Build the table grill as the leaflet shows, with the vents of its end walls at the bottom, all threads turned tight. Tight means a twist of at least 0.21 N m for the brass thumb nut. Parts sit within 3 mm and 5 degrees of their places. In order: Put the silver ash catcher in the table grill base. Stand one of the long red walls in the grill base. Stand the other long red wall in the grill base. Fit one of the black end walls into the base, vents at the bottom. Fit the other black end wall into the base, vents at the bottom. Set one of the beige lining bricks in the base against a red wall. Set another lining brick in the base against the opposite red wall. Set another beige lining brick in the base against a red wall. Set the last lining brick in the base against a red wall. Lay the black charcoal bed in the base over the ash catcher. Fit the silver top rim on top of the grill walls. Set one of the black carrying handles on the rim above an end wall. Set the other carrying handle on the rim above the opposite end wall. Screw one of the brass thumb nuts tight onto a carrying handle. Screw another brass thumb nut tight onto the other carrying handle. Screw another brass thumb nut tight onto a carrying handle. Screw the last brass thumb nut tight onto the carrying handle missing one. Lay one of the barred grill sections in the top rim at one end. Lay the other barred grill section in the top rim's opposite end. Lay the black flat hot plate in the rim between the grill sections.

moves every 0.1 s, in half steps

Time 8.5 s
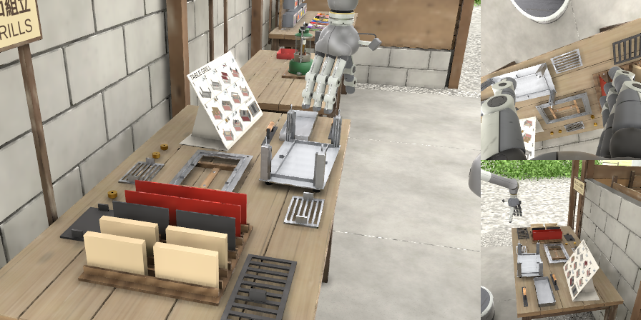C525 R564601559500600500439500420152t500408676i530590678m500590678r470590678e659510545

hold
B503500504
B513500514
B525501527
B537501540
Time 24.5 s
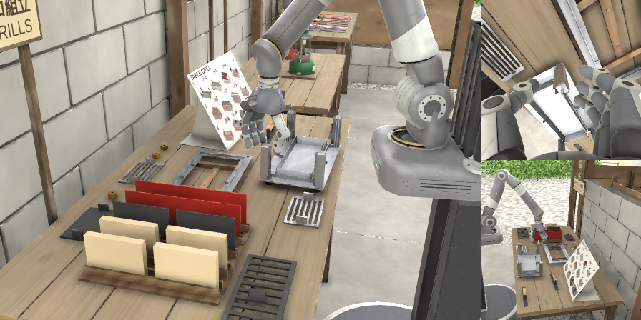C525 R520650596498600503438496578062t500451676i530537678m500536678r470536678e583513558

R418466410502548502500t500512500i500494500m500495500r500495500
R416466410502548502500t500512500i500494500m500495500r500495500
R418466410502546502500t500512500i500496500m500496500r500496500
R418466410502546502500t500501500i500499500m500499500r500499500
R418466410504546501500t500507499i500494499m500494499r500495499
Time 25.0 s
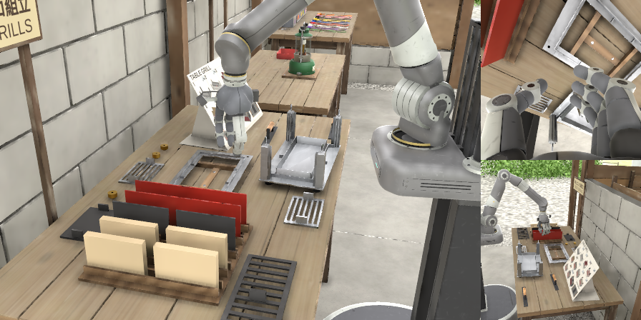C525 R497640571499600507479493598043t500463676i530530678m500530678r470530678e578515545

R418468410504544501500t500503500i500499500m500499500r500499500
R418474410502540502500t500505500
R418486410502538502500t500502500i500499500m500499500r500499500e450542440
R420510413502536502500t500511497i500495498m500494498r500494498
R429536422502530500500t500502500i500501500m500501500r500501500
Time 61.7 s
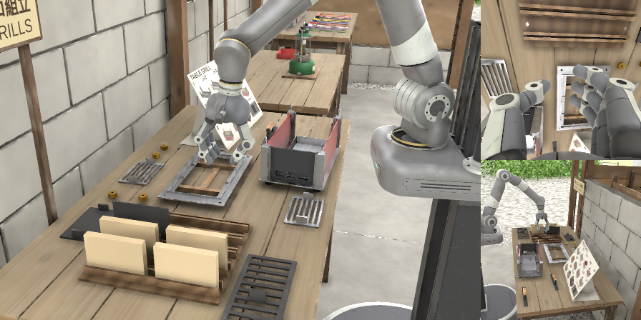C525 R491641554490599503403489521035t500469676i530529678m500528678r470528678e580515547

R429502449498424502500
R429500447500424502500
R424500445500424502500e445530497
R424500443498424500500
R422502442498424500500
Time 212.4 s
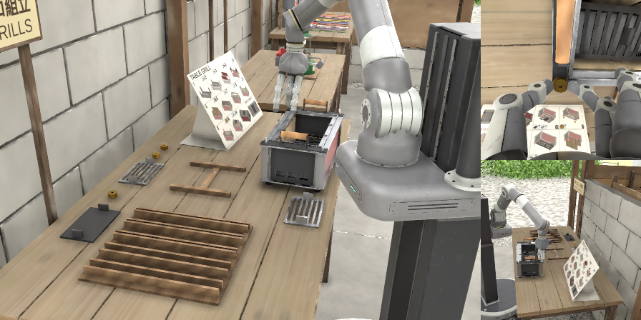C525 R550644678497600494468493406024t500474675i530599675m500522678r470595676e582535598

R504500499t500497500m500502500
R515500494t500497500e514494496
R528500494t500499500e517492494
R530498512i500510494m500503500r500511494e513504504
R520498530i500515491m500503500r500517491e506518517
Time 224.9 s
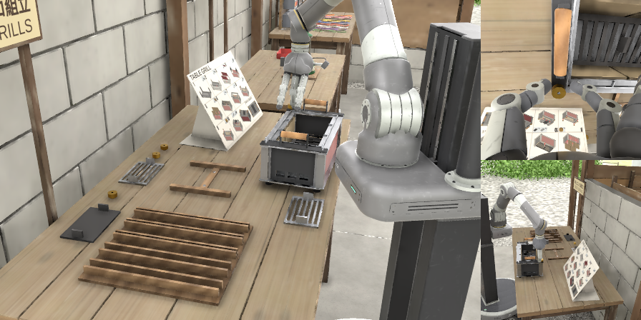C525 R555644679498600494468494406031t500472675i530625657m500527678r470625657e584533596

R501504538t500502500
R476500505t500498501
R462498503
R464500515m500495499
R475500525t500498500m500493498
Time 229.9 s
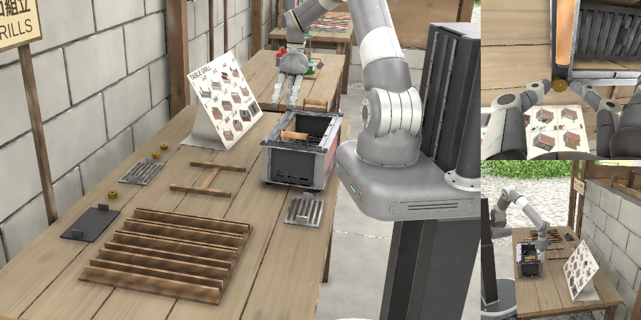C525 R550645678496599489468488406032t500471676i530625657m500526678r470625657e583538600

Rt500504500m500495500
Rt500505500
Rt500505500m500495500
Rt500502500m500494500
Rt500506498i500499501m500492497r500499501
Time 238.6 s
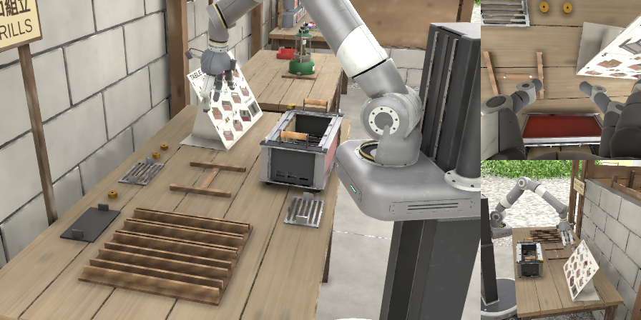C525 R479634647488598513537492593066t500454676i530625657m500544678r470622659e539528563

R421506470501570506500
R407512468502560504500
R397524469502542502500e433554482
R388538474502520502500
R392556488
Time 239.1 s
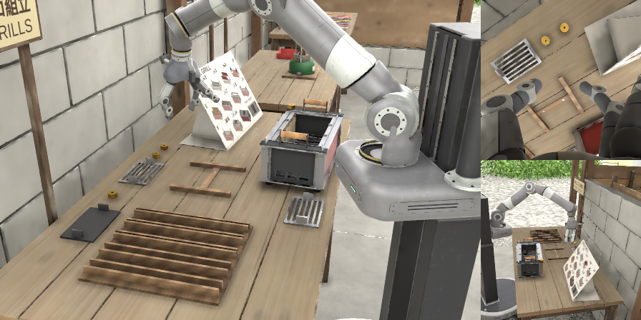C525 R453639639493598519576493565066t500454676i530625657m500544678r470622659e521542556

R402574505
R422592524
R449602543
R472596550
R488574544
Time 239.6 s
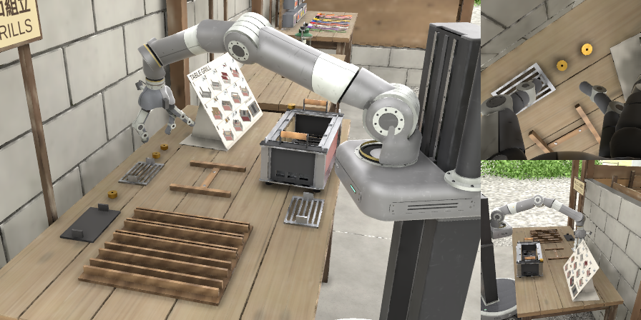C525 R434663645494598519576492565066t500454676i530625657m500544678r470622659e509570567

R496546531
hold
R502502504
hold
hold
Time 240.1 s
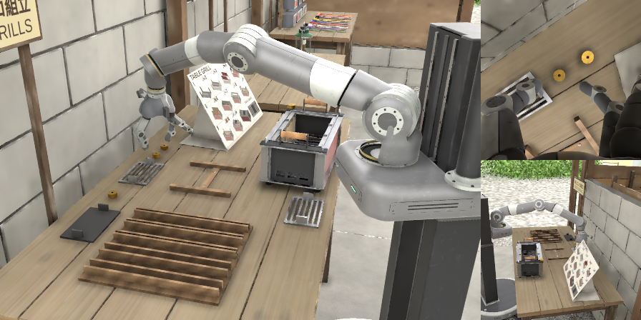C525 R434669649492598519576493565066t500454676i530625657m500544678r470622659e508575571

R499516504500502500500t500507500m500492500r500502498
R497534504500504500500t500512500m500488500
R497546506500508500500t500512500m500488500
R495544507500508500500t500512500m500488500r500503497
R497536504t500512500m500488500
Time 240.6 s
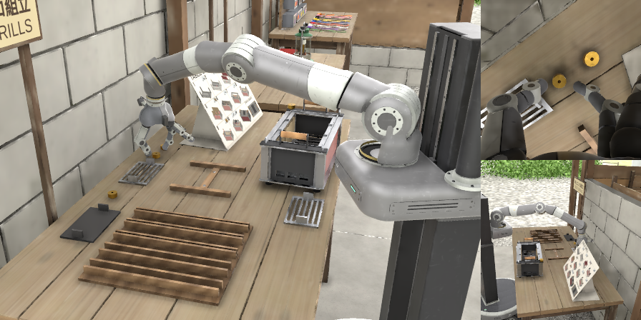C525 R433678650494598519579493561042t500466676i530625657m500531678r470621660e507583573

R497526504500502500500t500512500m500488500
R498512502t500512500m500489500
Rt500504499i500499501m500494498r500503497
Rt500511496i500497503m500482492r500501499
Rt500521490i500493506m500467482r500498502
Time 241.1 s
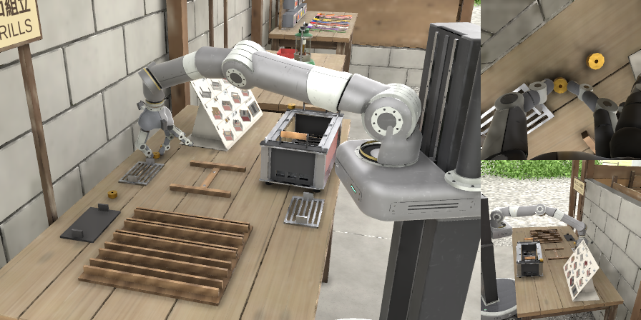C525 R432681651493598519579494561021t500475676i530624658m500520678r470620661e507586574

Rt500527487i500491508m500460478r500495504
Ri500492506m500462479r500493505
Rt500527488i500492506m500460479r500493505
Ri500494504r500492505
Ri500498501r500492505
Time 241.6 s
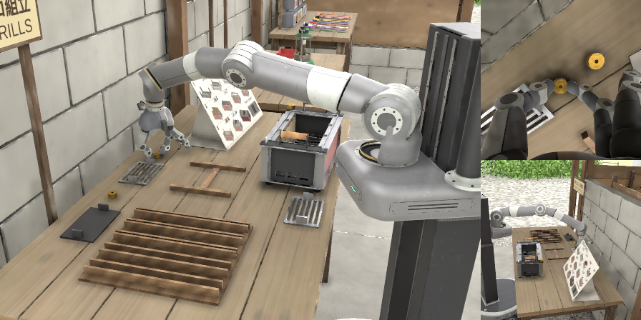C525 R432681651493598519579494561019t500477675i530608670m500519677r470611668e507586574

Rm500460478r500492505
Ri500503498r500493504
hold
Ri500504497r500496502
hold
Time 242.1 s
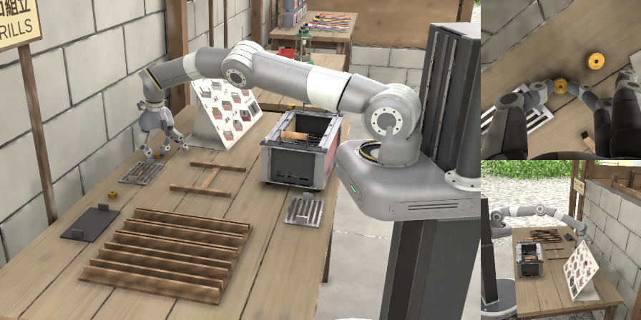C525 R432681651493598519579494561019t500477675i530604673m500519677r470600674e507586574

Rr500497501
hold
R502500500r500497501
R506478497r500496501
R511450491t500524490m500463481
R523420479t500520492i500505497m500469486r500497501
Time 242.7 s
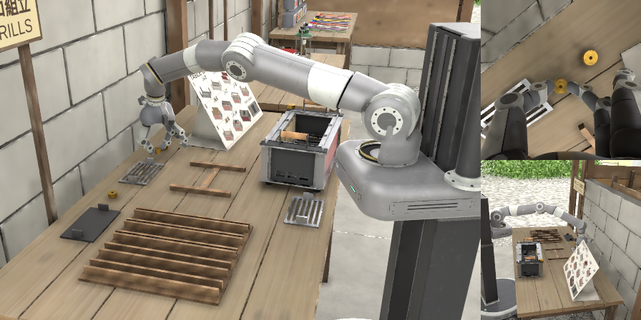C525 R434674649494598519579493560019t500477675i530602674m500519677r470594676e507581572

R539410471t500517494m500473489
R556414465t500520492m500469485r500500501
R567424457t500523490i500504497m500465482
R576436452t500525489m500461479r500501500
R582446451t500527488m500460478
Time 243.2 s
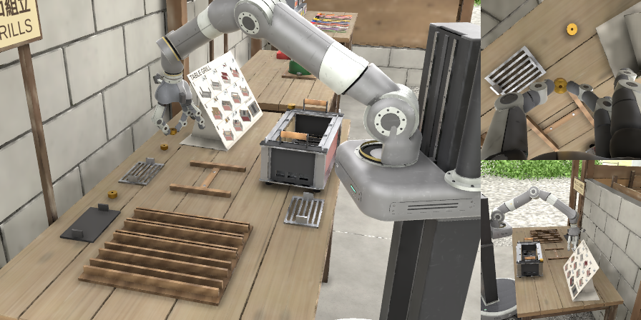C525 R451653639493598520579494561019t500477675i530603674m500519677r470594677e515550558

R589456452500492498500
R592464450498482498500
R594470450498474498500
R594474450499470496500
R596478449499468496500
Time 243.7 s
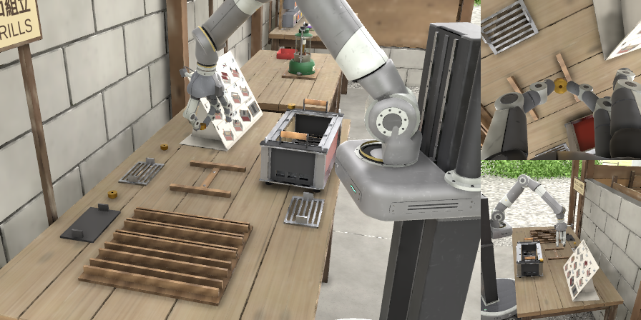C525 R476644625489598518565493576019t500477675i530602674m500519677r470594677e535526548

R596480449498466498500
R597480451498466498500
R597480451500466498500
R594480450500470498500
R596480449498474498500
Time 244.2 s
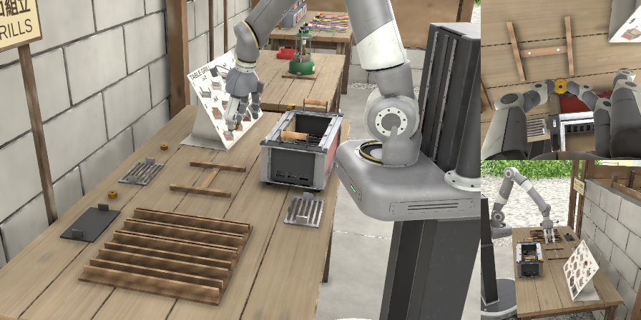C525 R503639611484598514538493592019t500477675i530602674m500519677r470594677e562512542

R597480451498482498500
R593480452498492498500
R577484458
R557488471
R530494486
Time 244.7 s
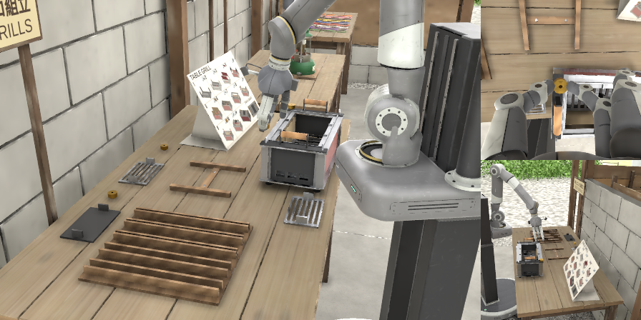C525 R523635600483598513533494594019t500477675i530602674m500519677r470595677e587506535

hold
R500500500500500498500
hold
R500500500500500498500
R498512502
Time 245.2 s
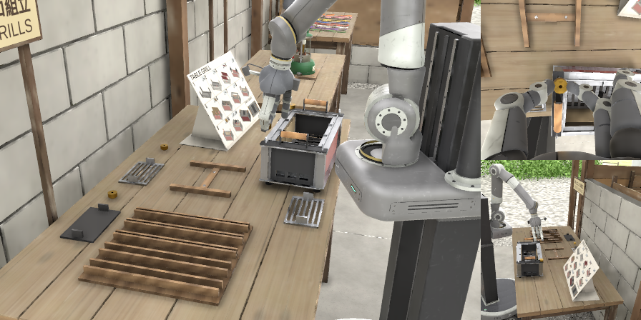C525 R524635600484598512532493594019t500477675i530602674m500519677r470595677e588506535

R498528502
R498532500502500500500
R500528500
R500516500
Rt500524489m500463480r500499500
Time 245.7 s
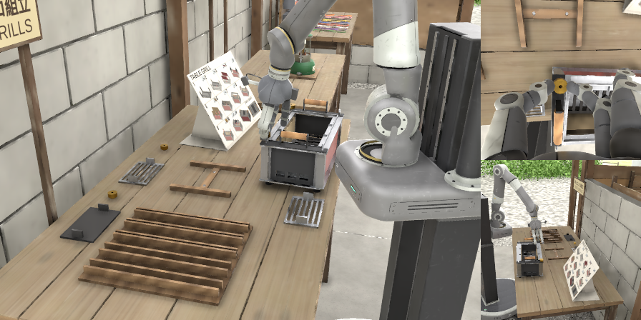C525 R523642600485598513532493594019t500477675i530602674m500519677r470594677e582507537

Rt500519492i500504497m500470486r500497501
Rt500514495i500503498m500478491r500495502
R500502500t500509497m500486495r500498501
R500510500t500503499i500502499m500495498r500501500
R500516500t500499500i500502499m500500499r500503499
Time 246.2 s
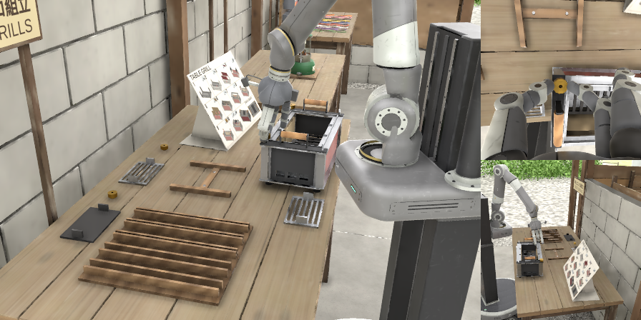C525 R524643600485598513533492594021t500476675i530600675m500521678r470592678e581507537

Rt500498500m500501500
R500504502t500497500m500502500
R498500502497500490500m500503500
R496500502491502481500t500497500i500504497m500504500r500506497
R494502501491502477500
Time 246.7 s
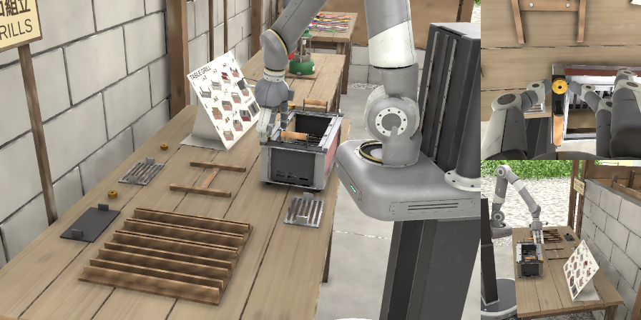C525 R523644601494599509533493594029t500472675i530602674m500525678r470596676e576508539

R494502501491500477500t500499500i500507495r500509495
R486500504494500485500i500516489m500501500r500516490
R474500505i500515490m500501500r500519488
R472500487t500499500i500518486r500518488
R478500469i500511491r500512491
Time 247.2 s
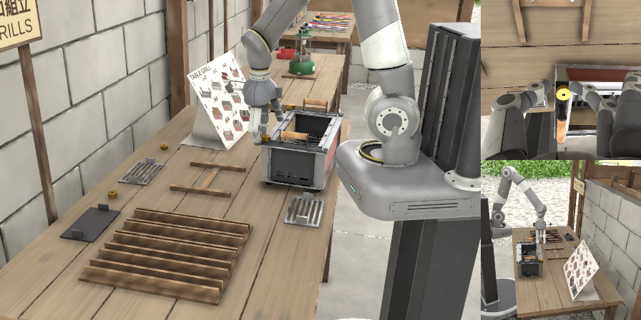C525 R518644599503600506532493594032t500471675i530615665m500526678r470619662e566510540

R499500480i500509493r500507494
R522500499i500508493m500499500
R534500500i500509493
R537500489i500505496
R529500478i500503497m500495499
